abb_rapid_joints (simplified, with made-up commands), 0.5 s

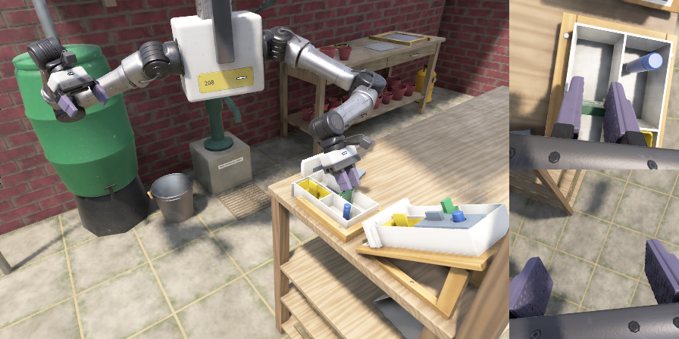R joints -34 61 76 134 -70 95 -17, 273 -447 307, 49 42 -76, 68 -73 4, 94. L joints 66 38 -77 98 -145 80 76, 628 201 84, 59 15 -80, 25 -97 0, 23. Torso joints 290. Base. Camera 1256 -259 624, -81 24 -54, 32 95 -6
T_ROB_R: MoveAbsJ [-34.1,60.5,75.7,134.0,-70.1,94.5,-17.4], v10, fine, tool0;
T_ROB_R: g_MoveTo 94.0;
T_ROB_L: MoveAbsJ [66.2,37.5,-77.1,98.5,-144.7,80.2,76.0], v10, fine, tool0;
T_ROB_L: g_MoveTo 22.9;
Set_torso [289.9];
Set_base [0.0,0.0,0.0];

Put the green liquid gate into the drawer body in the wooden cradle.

T_ROB_L: MoveAbsJ [65.7,37.4,-77.2,98.1,-145.3,79.6,76.2], v20, fine, tool0;
T_ROB_L: g_MoveTo 37.9;
